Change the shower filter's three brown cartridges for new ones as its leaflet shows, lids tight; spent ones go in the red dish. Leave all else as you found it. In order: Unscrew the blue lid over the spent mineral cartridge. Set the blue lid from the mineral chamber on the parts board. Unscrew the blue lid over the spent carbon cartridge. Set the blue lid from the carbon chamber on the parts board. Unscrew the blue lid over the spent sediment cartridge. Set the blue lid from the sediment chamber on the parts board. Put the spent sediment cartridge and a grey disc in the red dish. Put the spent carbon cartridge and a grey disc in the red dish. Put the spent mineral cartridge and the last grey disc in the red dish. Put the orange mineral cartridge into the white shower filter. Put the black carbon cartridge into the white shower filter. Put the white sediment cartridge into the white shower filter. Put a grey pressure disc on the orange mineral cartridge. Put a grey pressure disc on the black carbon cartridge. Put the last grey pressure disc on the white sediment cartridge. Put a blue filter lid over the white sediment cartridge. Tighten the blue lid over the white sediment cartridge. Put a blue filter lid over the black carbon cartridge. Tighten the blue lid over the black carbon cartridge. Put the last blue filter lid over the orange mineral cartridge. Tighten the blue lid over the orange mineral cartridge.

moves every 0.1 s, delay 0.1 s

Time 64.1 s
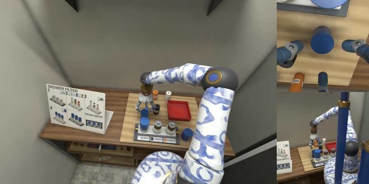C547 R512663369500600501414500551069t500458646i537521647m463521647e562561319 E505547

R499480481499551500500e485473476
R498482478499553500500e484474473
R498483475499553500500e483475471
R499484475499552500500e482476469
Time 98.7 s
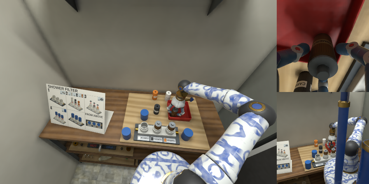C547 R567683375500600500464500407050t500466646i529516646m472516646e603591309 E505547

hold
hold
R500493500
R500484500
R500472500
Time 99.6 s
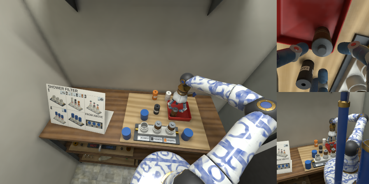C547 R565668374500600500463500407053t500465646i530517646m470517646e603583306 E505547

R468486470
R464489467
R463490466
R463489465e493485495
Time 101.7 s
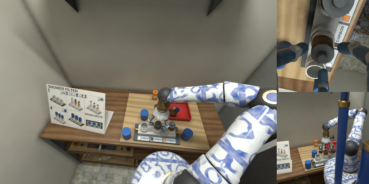C547 R532668342500600500464500407053t500465646i530517646m470517646e593568305 E505547

R500512500e500507506
R500506499t500504501i497498501m503498501e499502503
Rt500504501i497498501m503498501
R500500500t500505500i496498500m504498500
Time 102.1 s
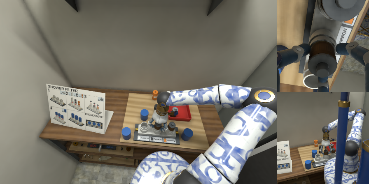C547 R532674342500600500464500407046t500470646i528516646m473515646e594572308 E505547

Rt500506500i495498500m505497500
Rt500506500i495498500m505497500
Rt500501500i498499500m502499500
R500498500t500508496i490494495m510494495
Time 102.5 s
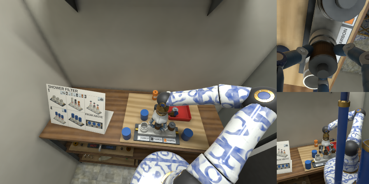C547 R532674342500600500464500407037t500475648i524514647m477513647e593572308 E505547

R500492500t500517492i480488490m520488489
R500484500t500523488i473484484m527484483
R500469500t500522489i474485485m526485484
R501456501m525485485
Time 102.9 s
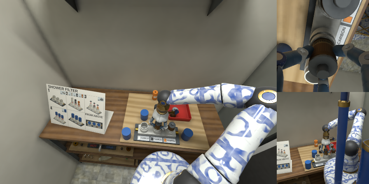C547 R532666342500600500464501407034t500476646i522513646m479513646e593568304 E505547

R501450501t500521490e503484478
R503451503m525484485
R512461512
R521474522
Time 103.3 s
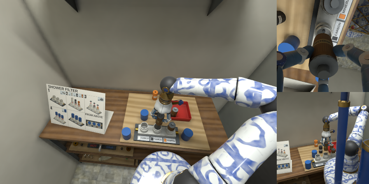C547 R533648344500600501464501407034t500476646i522513646m479513646e594563297 E505547

R530489532
R535501537
R537506539
R538507539e508520512
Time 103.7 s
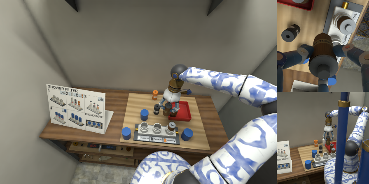C547 R546644358500600499464499407034t500476646i522513646m479513646e597566296 E505547

R539506539
R538506540i478482486m522483486
R538507540
R537510538
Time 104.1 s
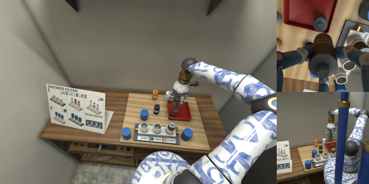C547 R563647375499600499464499407033t500476646i520515646m480513646e599574303 E505547

R534519535i479481486
R529530530e500528519
R518540520e503529514
R509544510
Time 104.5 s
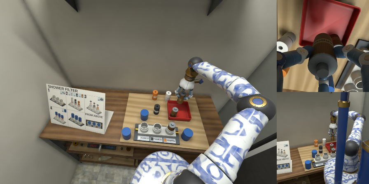C547 R576657389499600499464498407033t500475646i521514645m480513646e599584311 E504547

R503534503
R500522501i479481486m521482486
R499511500
hold
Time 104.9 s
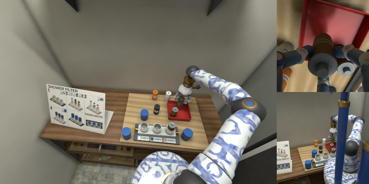C547 R578671390500600500464499407033t500475646i521514645m480513645e600593314 E505547

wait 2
Ri480481487m520482487
R500500500
R500506500
R500514500
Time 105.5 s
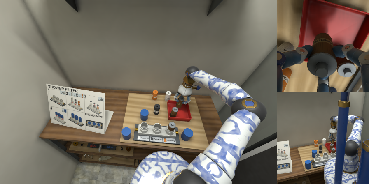C547 R578671391500600500464500407033t500474647i521513645m481512645e600593314 E505547

R500523500
R500528499e503517503
R500522499
R500514499t500518492i484487491m515488491
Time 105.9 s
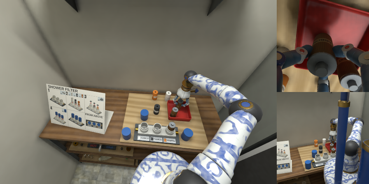C547 R578680391500600500464500407033t500474647i521513645m481512645e600598315 E505547

Rt500506498i495495498m505495498
R500502500t500499500i501500500m499500500
Rt500499500i501500500
Rt500498500i502500500m499500500
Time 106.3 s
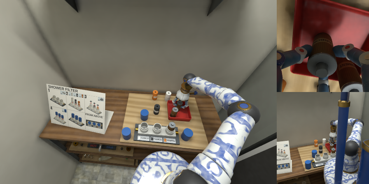C546 R578683391500600500464500407035t500473647i522514646m480513646e601599316 E505547

Rt500498500i502501500m498501500
Rt500495500i505502500m494503500
Rt500494500i507504501m491504501
Ri505503501
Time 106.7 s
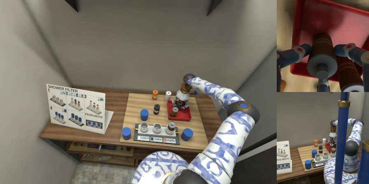C547 R578684390500600500464500407041t500470647i525515646m477514646e601600316 E505547

hold
hold
Ri501500500
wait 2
R500492500
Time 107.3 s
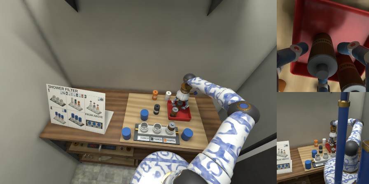C547 R578684390500600500464500407054t500465647i530517647m470518647e601600316 E505547

R500483500
R500469500
R500457498
R495453489e501475488
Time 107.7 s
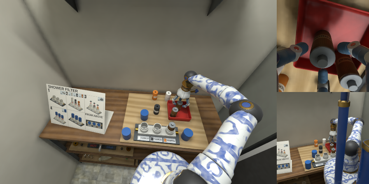C547 R578676390500600500464500407054t500465647i530517647m470518647e600595315 E505547

R489457479499501500500e504475482
R483470467499503500500
R478484457499504501500
R476493452499505501500
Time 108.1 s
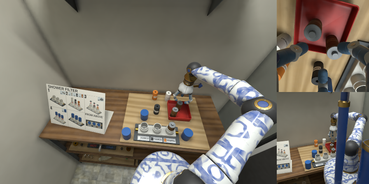C547 R573658382501600500462501408054t500465647i530517647m470517647e602583307 E505547

R475498451499505501500e507482472
R474500451499504501500e506485474
R475500451499504501500e503484476
R476500453499504501500e500484478
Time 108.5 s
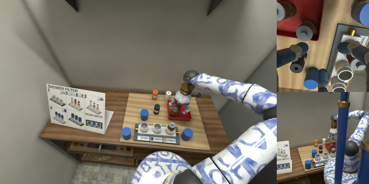C547 R563657361500600501455501410054t500465647i530517647m470517647e605573294 E504547

R478501457499504501500e499486481
R483501468
R489500480499502501500
R495500491
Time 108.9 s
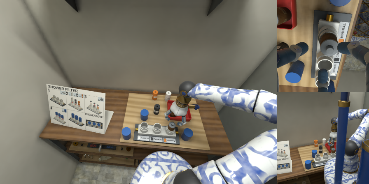C546 R554657343501600501451501413054t500465647i530517647m470517647e604567286 E505547

R499500497
hold
hold
R500505500
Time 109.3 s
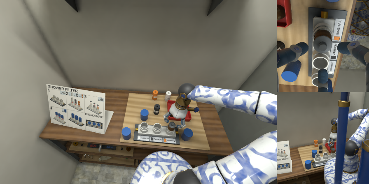C547 R553657340500600500450500413054t500465647i530517647m470517647e604566284 E505547

R500511500499500500500
R500518500
R500523500
R500525500
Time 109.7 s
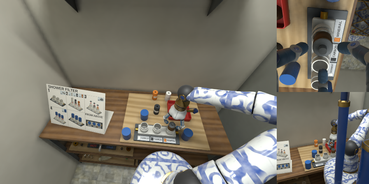C547 R553662340500600499450499413054t500465647i530517647m470517647e604568287 E505547

R500525499t500503500i497499500m503498500e503512510
R500520499t500505500i495498500m505497500e503511508
R500513500t500505500
R500506500t500505500i496497500m505497500
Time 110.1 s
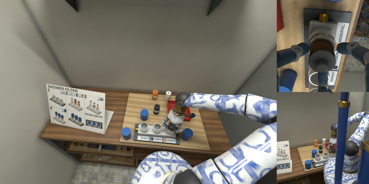C547 R553672340500600499450499413049t500468647i528517647m472516647e605572291 E505547

Rt500505500i496497500m505497500
Rt500505500i496497500m505497500
Rt500505500i495497500m505497500
Rt500500499i495497500m500500499
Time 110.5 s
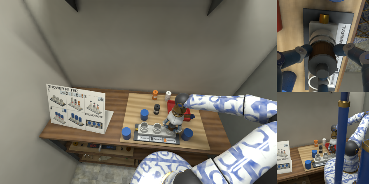C547 R553674340500600500450500413037t500473647i523513647m477513647e605573292 E505547

Rt500508497i490494496m511494495
R500499500t500516493i481489490m520488489
R500493500t500518493m521488490
R500484500m519488490
